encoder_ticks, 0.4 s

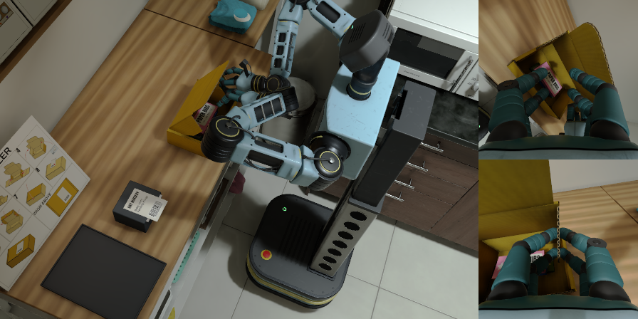R joints 104 26 -132 131 -163 91 44, 491 -109 148, 90 -8 -42, -12 -99 -8, 0, tips 18 -6 130, 19 7 130, -19 7 131, -19 -6 131. L joints 107 20 -108 137 -133 100 91, 414 48 211, 80 8 -60, 55 -49 67, 30, tips 18 23 131, 19 -23 131, -19 -23 131, -19 23 131. Torso joints 738. Base. Camera 103 979 1520, 13 -51 -85, -92 -38 8
3235,2340,552,3533,195,3079,2552,0,18,-6,130,19,7,130,-19,7,131,-19,-6,131,3262,2274,821,3611,537,3191,3086,30,18,23,131,19,-23,131,-19,-23,131,-19,23,131,738,0,0,2048

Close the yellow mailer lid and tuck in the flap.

3233,2339,551,3532,193,3081,2554,0,18,11,120,19,-20,112,-19,-25,109,-19,25,110,3266,2295,956,3572,644,3177,3216,31,18,24,131,19,-24,131,-19,-24,131,-19,23,131,738,0,0,2048
